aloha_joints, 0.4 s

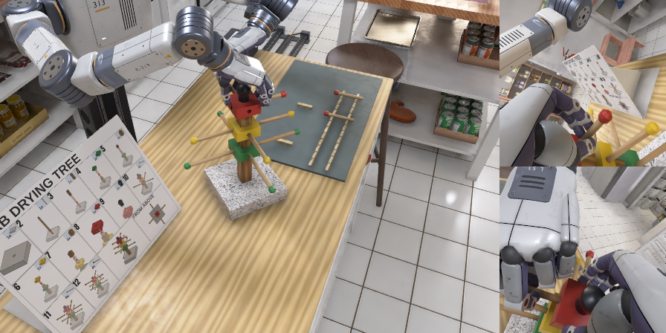R joints 90 14 -55 54 89 -86 -19, 667 -38 298, -12 7 -99, 49 87 0, 54, tips 15 11 124, 21 79 125, 3 82 125, -13 84 122, -27 88 110. L joints 84 25 -62 75 115 -70 -69, 605 -13 286, 28 -37 -89, 36 90 -26, 4, tips 16 -37 124, 24 -56 125, 7 -56 125, -10 -43 56, -22 -42 51. Torso joints 696. Base. Camera 1229 -622 882, -48 52 -70, 73 68 1
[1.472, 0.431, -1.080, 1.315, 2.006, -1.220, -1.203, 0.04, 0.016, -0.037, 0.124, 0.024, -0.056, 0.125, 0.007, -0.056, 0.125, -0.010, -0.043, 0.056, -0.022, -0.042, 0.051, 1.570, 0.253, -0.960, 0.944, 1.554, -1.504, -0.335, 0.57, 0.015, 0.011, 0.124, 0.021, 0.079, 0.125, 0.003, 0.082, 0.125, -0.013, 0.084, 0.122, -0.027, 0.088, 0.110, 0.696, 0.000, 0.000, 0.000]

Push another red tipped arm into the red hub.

[1.479, 0.397, -1.080, 1.254, 2.002, -1.230, -1.230, 0.00, 0.018, -0.060, 0.115, 0.022, -0.045, 0.121, 0.005, -0.045, 0.120, -0.010, -0.043, 0.056, -0.021, -0.042, 0.051, 1.569, 0.252, -0.960, 0.946, 1.556, -1.505, -0.333, 0.41, 0.017, 0.046, 0.116, 0.020, 0.059, 0.121, 0.004, 0.068, 0.122, -0.012, 0.080, 0.121, -0.028, 0.089, 0.110, 0.696, 0.000, 0.000, 0.000]
